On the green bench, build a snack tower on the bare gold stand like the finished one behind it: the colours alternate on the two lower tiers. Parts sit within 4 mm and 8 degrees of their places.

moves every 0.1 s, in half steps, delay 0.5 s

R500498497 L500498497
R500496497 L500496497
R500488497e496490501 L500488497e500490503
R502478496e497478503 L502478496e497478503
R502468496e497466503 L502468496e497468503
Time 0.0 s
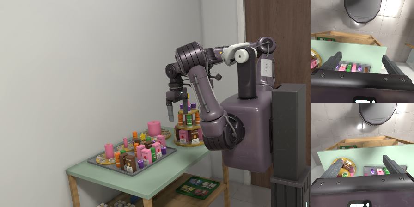C513 R559605660500600500440500420110e635535651 L519601607500600500440500420110e529525524

R502460496e497460500 L502460496e500462503
R500450497e496456495 L500452497e504458502
R500448497e496456495 L500450497e504458502
R500452497e495456497 L500454497e503460503
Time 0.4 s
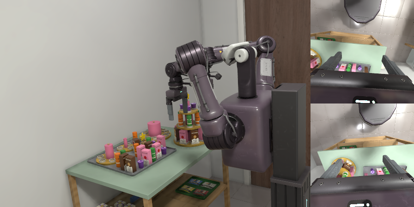C513 R559603660500600500440500420110e635535651 L519599607500600499440500420110e530524524

R500458497e496458498 L500458497e500460503
R500458497e496460501 L500460497e498460504
R500460497e497460503 L500462497e497460503
R500460497e497460503 L500460497e497460503
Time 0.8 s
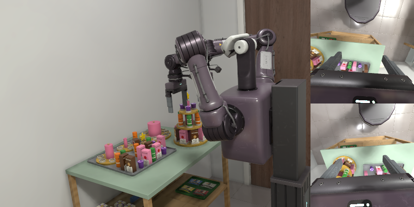C513 R559592660500600500440500420110e635524650 L519588607500600500440500420110e530513524

R502458496e497458500 L502456496e500460503
R502460496e497460500 L502460496e500460503
R502460496e496460501 L500460497e500460503
R500460497e497460503 L500460497e498460504
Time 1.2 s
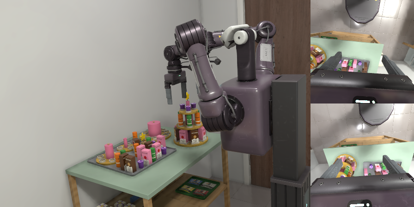C513 R559584660500600500440500420110e635517650 L519580607500600499440500420110e531507524

R500460497e496460501 L500460497e497460503
R500458497e496460501 L500460497e497460503
R500458497e496460501 L502460496e497460503
R502458496e497458500 L502458496e500460503
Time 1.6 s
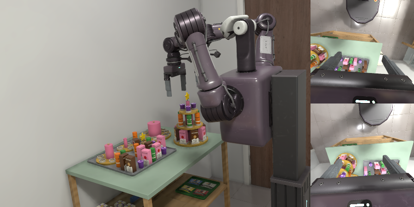C513 R559575660500600500440500420110e635508650 L519571607500600499440500420110e530498524

R502458496e497458500 L502458496e500460503
R500458497e496458501 L500458497e500460503
R500458497e496458501 L500460497e498460504
R500460497e497460503 L500462497e498460504
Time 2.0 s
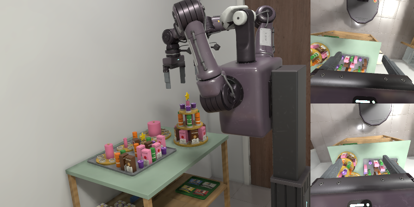C513 R559566660500600500440500420110e635499650 L519563607500600499440500420110e530489524

R502468496e497462505 L502468496e494462502
R502478496e497470508 L502476496e493468504
R500486497e497484505 L502486496e495482504
R500494497
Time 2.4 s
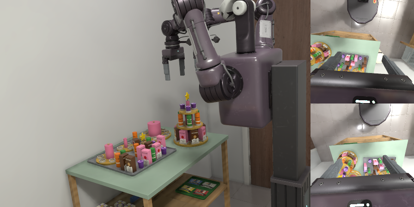C513 R559557660500600500440500420110e635490650 L519553607500600500440500420110e530480524

L500498497
hold
hold
hold
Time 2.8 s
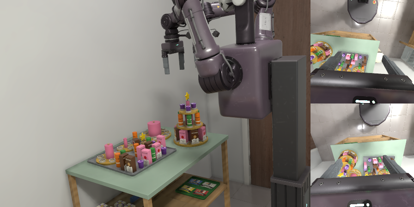C513 R559551660500600500440500420110e635481651 L519547607500600499440500420110e529471524

hold
L500500497502498499500
L500502500503496497500
L501504502505494493500
L503508503505490490500
L502510506506486489500e455518500
L501510507508484485500e444524496
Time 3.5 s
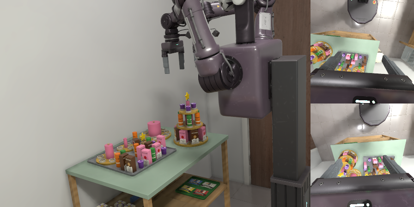C513 R559551660500600500440500420110e635482651 L519547607500600500440500420110e529471524

L498512510508480482500e438528493
L497514508509476479500e434534491
L494514508510472478500e430542487
L488514508509466477500e427550484
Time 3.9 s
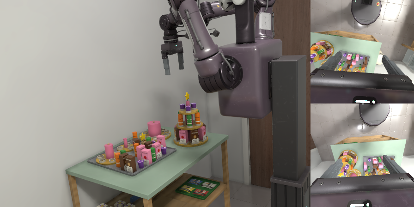C513 R559551660500600500440500420110e635482651 L519548608505600502444505417110e525472523

L482516507509462474500e425560481
L476520505506458471500e427570476
L467524502505452469500e433576471
L458528497504448468500e439582463
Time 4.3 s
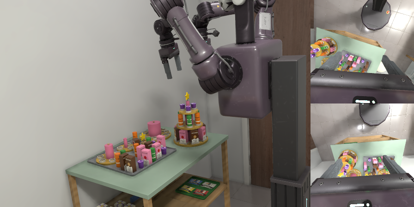C513 R559551660500600500440500420110e635482651 L519552611519598511462518409110e508481521

L450532491500444466500e445588458
L443538483497440466500e455594454
L434546476494436466500e467594447
L427556465491432465500e480592440
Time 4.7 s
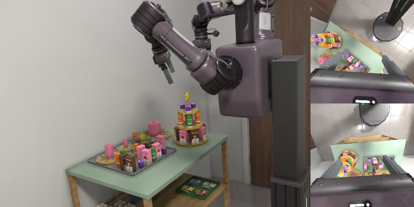C513 R559551660500600500440500420110e635482651 L514556613533591524496527404110e492496515

L424566452487430466500e492590436
L422574438484428466500e506584434
L423580424480426467500e518572429
L427586410477426470500e529558430
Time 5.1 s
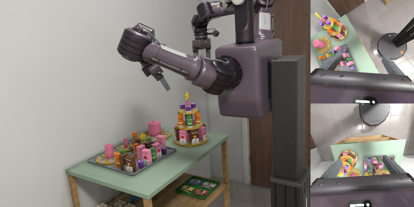C513 R558551660500600500440500420110e635482651 L502564611541582540544521413110e482516504

L432588395474428473500e536550432
L439588381471428475500e541542435
L449584372469430477500e547526438
L458580364467432481500e551510443
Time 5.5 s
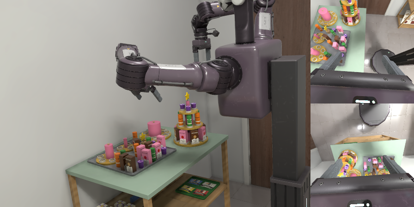C513 R558551660500600500440500420110e635482651 L484580600536577553586495449110e483534488

L467570359466436485500
L479560357465440488500
L489550356465442490500
Re494498500 L496538361467448492500e546476468
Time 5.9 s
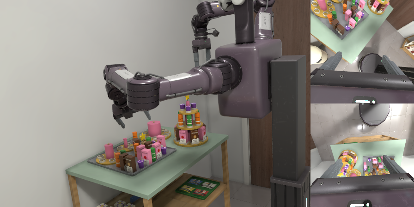C513 R558550660500600500440500420110e635481651 L470597579524581554596472499110e490542476

L499526368469454495500e541470475
L502518371468456496500e538468477
L505506387470462499500e531468487
L508502406474468501500
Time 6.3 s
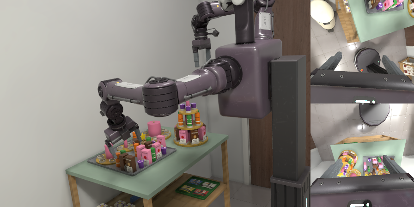C513 R558550660500600500440500420110e635482651 L461615544510592538576468557110e505543461

L508498421479474500500
L507494435483480502500
L506494449486486502500e511480498
L507494468490490501500
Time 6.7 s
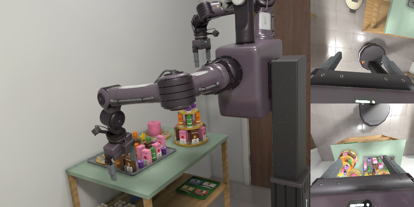C513 R558550660500600500440500420110e635482651 L461620515503598518549483585110e514535456

L505496485
hold
hold
L503498500
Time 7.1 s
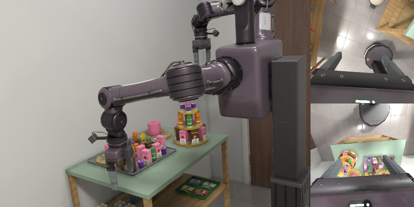C513 R558550660500600500440500420110e635482651 L462620499500600503532497595110e519531454

hold
hold
L506496500
hold
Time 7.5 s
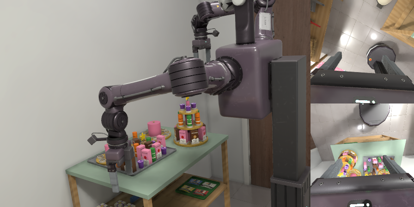C513 R558551660500600500440500420110e635482651 L462620495500600500529500596110e520530454

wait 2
B502499497
B506496489
B510491478
B515486468
B520482459
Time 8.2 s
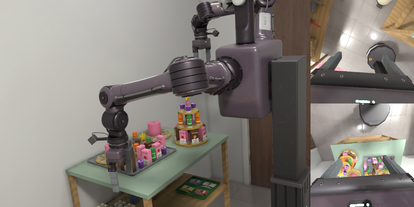C513 R558551660500600500440500420110e635482651 L462619495500600500529500596110e520529454

B524479450
B528476442
B531473436
B533471431
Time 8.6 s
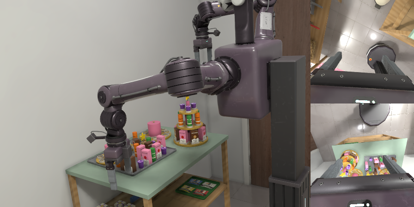C513 R561550663500600500437500422110e637482652 L459620502500600501532499595110e516530460

B534469427
B535467424
B536466422
B536466421
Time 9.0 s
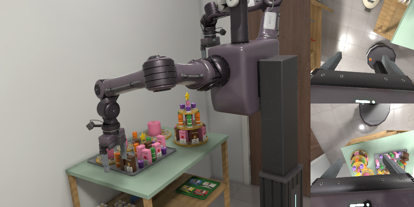C513 R575551682500600500426500433110e649482659 L451619538500600500546500589110e500530487

B536466422
B535468425
B533470429
B531472435
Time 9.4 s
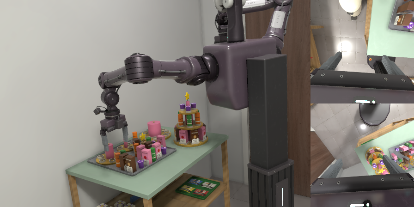C513 R600551704500600500413500450110e667482665 L447620591500600500565499576110e484529530

B528475441
B525478448
B521482455
B517486465
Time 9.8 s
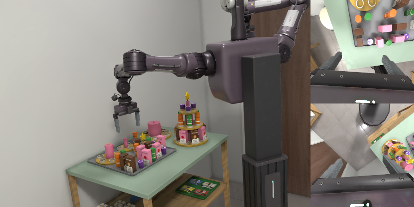C513 R637551722500600500403500475110e693482666 L459619654500600500583500556110e479529590

B512490475
B507494485
hold
hold
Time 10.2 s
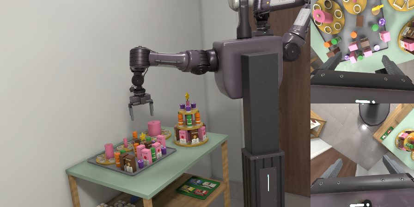C513 R663551728500600500400500493110e708482664 L476619692500600500591500541110e483529624

hold
hold
hold
hold
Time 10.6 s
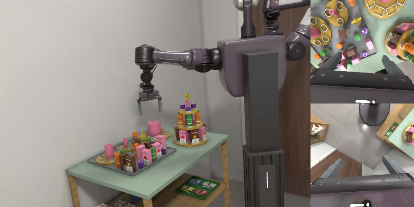C513 R673551729500600500400500500110e712482662 L484619706500600500594500535110e486529635

hold
hold
hold
hold
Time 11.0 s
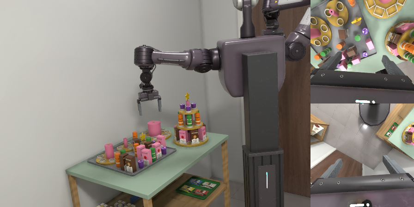C513 R672550729500600500400500499110e712482663 L483619705500600500594499535110e486530635

L500498497
L491498489499490498500
L465498469496470498500
L430494441493442498500
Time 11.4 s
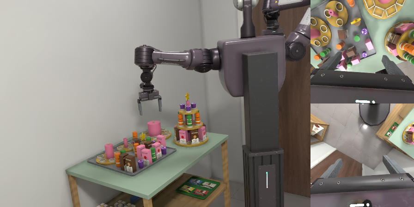C513 R673551729500600500400500499110e712482663 L484619706500600500594500535110e486529635

L400488409493418498500
L382480380493398498500
L375466357494386500500
L381454341495384504500e533460456
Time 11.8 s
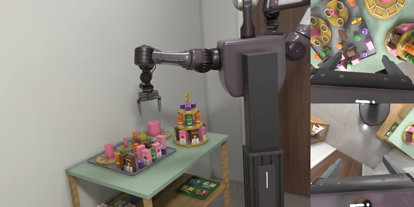C513 R673551729500600500400500499110e712482663 L482619704501600499591499540110e486529633

L395444337498388507500e536460459
L416438348501400510500e534466463
L439444372502420509500e529474472
L462458408502444506500e520482483
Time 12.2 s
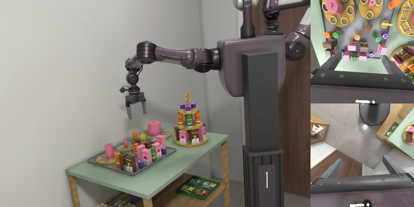C513 R672550729500600500400500499110e712482663 L458616683505600496546502589110e491522624

L484476451501472504500e511490491
L495492485500492503500
hold
hold
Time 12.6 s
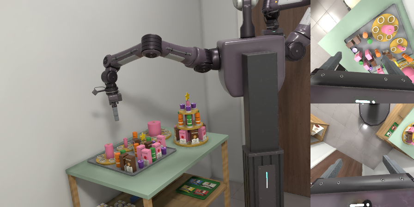C513 R672550729500600500400500499110e712482663 L438606652503600498474502597110e497516617

hold
hold
L510510512502500499500e495498510
L518526532503500495500e490498516
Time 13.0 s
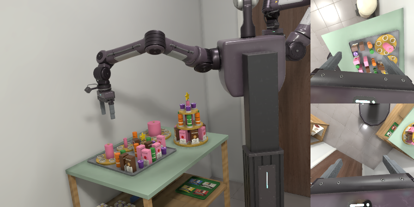C513 R673550729500600500400500499110e712482663 L432600640500600500449500586110e500513614

L524542556505502490500
L530554572506504489500
L533560577508504488500
L533558575508502488500
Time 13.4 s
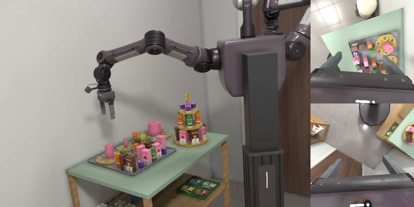C513 R672551729500600500400500499110e712482663 L432600640500600500450500586110e500513614

L533556575508502488500
L534556576508502488460
L533558575508502488460
L532558576508502488460
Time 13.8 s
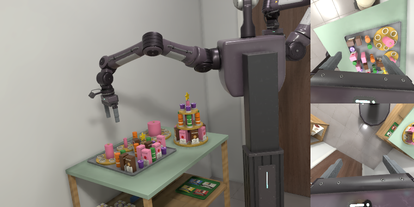C513 R673551729500600500400500499110e712482663 L437609652506600503451500587110e497516618

L533558577508502488460
L533556577508502488469
L533556575508504488500
L532554573506504489500
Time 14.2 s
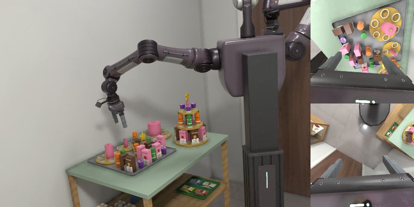C513 R673550729500600500400500499110e712482663 L445624671518598509452500588110e489526626

L528548566505502490500
L525540553505500490500
L517528535505500493500
L511516519
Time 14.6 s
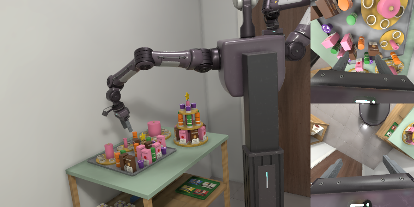C513 R672551729500600500400500499110e712482663 L451636686526595514454500589070e485533634

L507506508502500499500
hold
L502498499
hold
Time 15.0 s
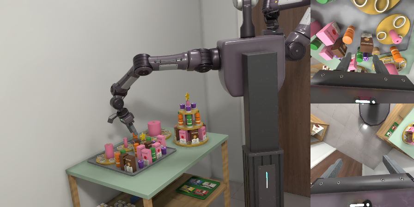C513 R672551729500600500400500499110e712482663 L457647701535592517455501589058e483541646

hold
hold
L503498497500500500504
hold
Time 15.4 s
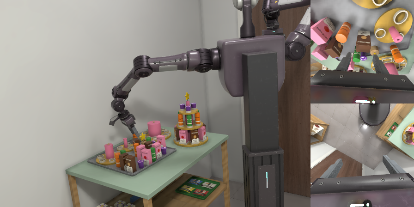C513 R673550729500600500400500499110e712482663 L458650704537591518455500590058e483542649

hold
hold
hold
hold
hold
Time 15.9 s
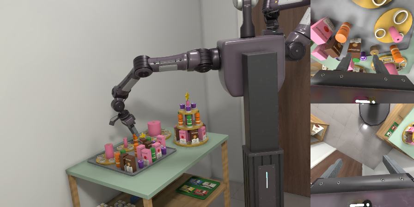C513 R672551729500600500400500499110e712482663 L458650704537591518455500590058e483543649

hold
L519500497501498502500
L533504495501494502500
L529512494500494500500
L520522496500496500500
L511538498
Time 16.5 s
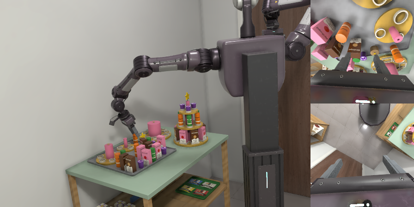C513 R672551729500600500400500499110e712482663 L458650704537591518455501590062e483543649

L504548499
L502542499
L503544500501500502478
L503544500
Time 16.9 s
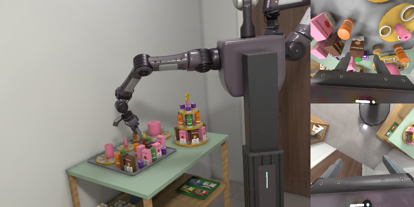C513 R673550729500600500400500499110e712482663 L464653703536591519452500588062e483541646

L503544500
hold
hold
hold
